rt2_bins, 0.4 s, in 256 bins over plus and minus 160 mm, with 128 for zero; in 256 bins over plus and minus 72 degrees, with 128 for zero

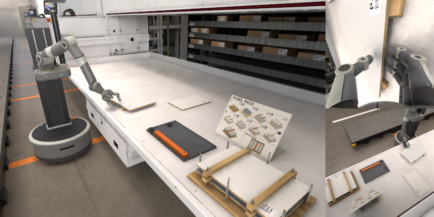R 462 493 600, -9 70 -70, 9 -70 -71, 36, tips 0 -31 176, 30 29 178, 0 28 178, -30 28 178. Base. Camera 2299 -158 1342, -78 49 -39, 54 84 -1

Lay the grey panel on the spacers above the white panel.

0 126 149 123 128 128 128 195 128 128 128 128 128 128 128 128 128 128 128 128 128 128 128
